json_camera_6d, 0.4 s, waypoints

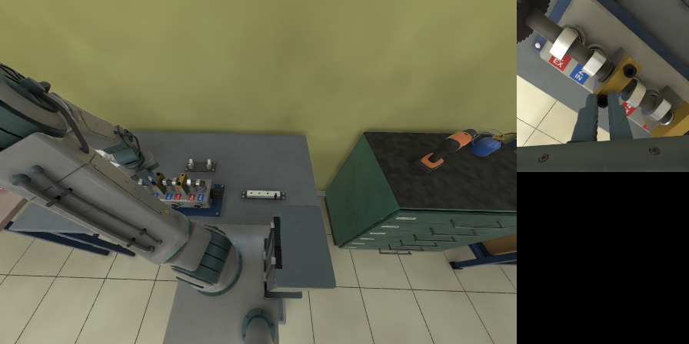R -416 38 679, 0 59 81, 75 -53 39, 11. Base. Head -89 54. Camera 766, 0 -58 -81
{"arm": {"position": [-0.416, 0.038, 0.679], "rotation": [-0.659, -0.609, 0.442, 0.753, -0.533, 0.387], "gripper": 0.011}, "base": [0.000, 0.000, 0.000], "head": [-1.547, 0.947]}

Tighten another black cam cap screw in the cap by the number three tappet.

{"arm": {"position": [-0.416, 0.037, 0.680], "rotation": [-0.657, -0.614, 0.438, 0.754, -0.534, 0.381], "gripper": 0.034}, "base": [0.000, 0.000, 0.000], "head": [-1.546, 0.947]}
